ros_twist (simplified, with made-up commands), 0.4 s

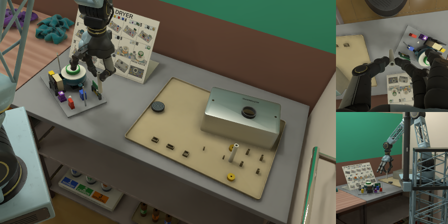R 440 331 1060, -2 4 -100, -49 87 4, 10, tips 0 -18 176, 30 95 176, 0 15 178, -30 102 174. Base. Camera 196 -561 1823, 37 59 -72, 89 -44 9

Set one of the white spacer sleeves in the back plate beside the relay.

twist: {linear: {x: -0.104, y: 0.117, z: 0.009}, angular: {x: 0.01, y: 0.01, z: 0.02}}
gripper: {position: 0.000}
thumb: {thumb_x: 0.000, thumb_y: 0.000, thumb_z: 0.000}
index: {index_x: 0.000, index_y: 0.000, index_z: 0.000}
middle: {middle_x: 0.000, middle_y: 0.000, middle_z: 0.000}
ring: {ring_x: 0.000, ring_y: 0.000, ring_z: 0.000}
cmd_vel: {linear: {x: 0.000, y: 0.000}, angular: {z: 0.000}}
